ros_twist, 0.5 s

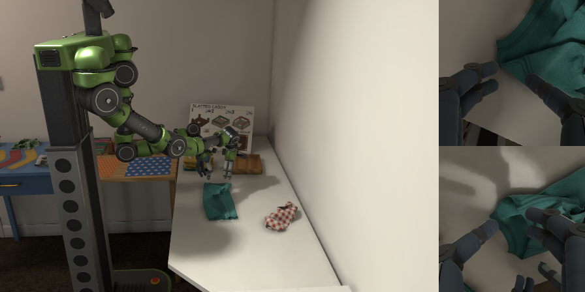R 559 226 70, -10 -9 -99, -31 -95 11, 31, tips 0 -24 146, 12 24 147, -12 24 147. L 440 234 66, 9 0 -100, 53 -85 5, 30, tips 0 24 145, 12 -23 147, -12 -23 146. Base. Camera 427 -1431 914, 5 92 -38, 100 -5 0

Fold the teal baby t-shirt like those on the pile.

right_twist: {linear: {x: 0.007, y: 0.011, z: -0.066}, angular: {x: 0.01, y: 0.00, z: 0.00}}
right_gripper: {position: 0.035}
right_thumb: {thumb_x: 0.000, thumb_y: -0.004, thumb_z: 0.000}
right_index: {index_x: 0.000, index_y: 0.002, index_z: 0.000}
right_middle: {middle_x: 0.000, middle_y: 0.003, middle_z: 0.000}
left_twist: {linear: {x: 0.000, y: 0.006, z: -0.059}, angular: {x: 0.01, y: 0.00, z: -0.01}}
left_gripper: {position: 0.029}
left_thumb: {thumb_x: 0.000, thumb_y: 0.000, thumb_z: 0.000}
left_index: {index_x: 0.000, index_y: 0.000, index_z: 0.000}
left_middle: {middle_x: 0.000, middle_y: 0.000, middle_z: 0.000}
cmd_vel: {linear: {x: 0.000, y: 0.000}, angular: {z: 0.000}}
